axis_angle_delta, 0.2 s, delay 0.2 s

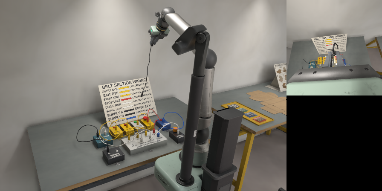R 515 0 600, 62 0 -79, 0 -100 0, 13. Base. Camera -744 794 882, 79 -46 -39, -49 -87 3

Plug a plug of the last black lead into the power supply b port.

position: 0.0 0.0 0.0; gripper: 0.0
base: 0.1 13.0 -0.1
